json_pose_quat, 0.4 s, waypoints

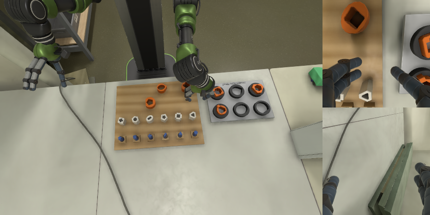R 460 -317 255, 82 -21 -53, 51 -13 85, 126, tips 0 -75 146, 12 74 147, -12 74 147. L 480 245 70, -1 -2 -100, 13 99 -2, 49, tips 0 34 146, 12 -33 147, -12 -33 146. Base. Camera 771 99 742, -36 -3 -93, 7 100 -6
{"right": {"position": [0.460, -0.317, 0.255], "rotation": [0.384, 0.691, 0.535, 0.299], "gripper": 0.126, "thumb": [0.000, -0.075, 0.146], "index": [0.012, 0.074, 0.147], "middle": [-0.012, 0.074, 0.147]}, "left": {"position": [0.480, 0.245, 0.070], "rotation": [0.003, -0.066, -0.998, 0.012], "gripper": 0.049, "thumb": [0.000, 0.034, 0.146], "index": [0.012, -0.033, 0.147], "middle": [-0.012, -0.033, 0.146]}, "base": [0.000, 0.000, 0.000]}

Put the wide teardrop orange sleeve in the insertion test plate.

{"left": {"position": [0.397, 0.091, 0.066], "rotation": [0.008, -0.331, -0.943, 0.013], "thumb": [0.000, 0.034, 0.145]}}
